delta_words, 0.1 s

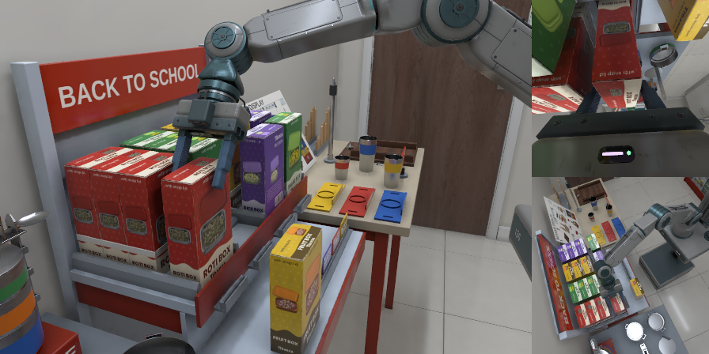R -110 224 594, -22 82 -53, 92 0 -39, 65. Base. Camera 478, -1 35 94, 100 2 0

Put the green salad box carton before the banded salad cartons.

R right 9 up 30 away 22 B500500500
